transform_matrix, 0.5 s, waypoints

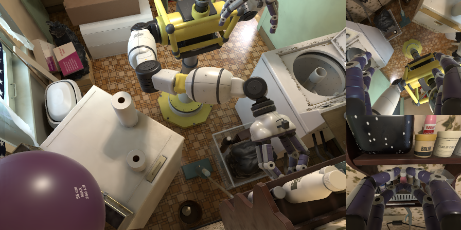R 1086 -77 582, 97 -1 -23, -1 -100 0, 15, tips 29 -20 234, 29 20 234, -29 10 234, -29 -10 233. L 395 84 606, 0 0 -100, -48 -87 0, 202, tips 29 117 235, 29 -117 235, -29 -117 235, -29 117 235. Camera 1101 -515 1452, -39 13 -91, 31 95 0
right matrix: 0.234 -0.012 0.972 1.086 -0.001 -1.000 -0.013 -0.077 0.972 0.002 -0.234 0.582; gripper: 0.015; thumb: 0.029 -0.020 0.234; index: 0.029 0.020 0.234; middle: -0.029 0.010 0.234; ring: -0.029 -0.010 0.233
left matrix: 0.875 -0.484 0.000 0.395 -0.484 -0.875 -0.004 0.084 0.001 0.003 -1.000 0.606; gripper: 0.202; thumb: 0.029 0.117 0.235; index: 0.029 -0.117 0.235; middle: -0.029 -0.117 0.235; ring: -0.029 0.117 0.235

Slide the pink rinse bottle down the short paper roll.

right matrix: 0.066 0.000 0.998 1.039 0.002 -1.000 0.000 -0.077 0.998 0.002 -0.066 0.612; gripper: 0.000; thumb: 0.030 -0.008 0.229; index: 0.029 0.002 0.227; middle: -0.029 -0.006 0.226; ring: -0.029 0.006 0.225
left matrix: 0.875 -0.484 0.001 0.395 -0.484 -0.875 0.002 0.084 0.000 -0.003 -1.000 0.606
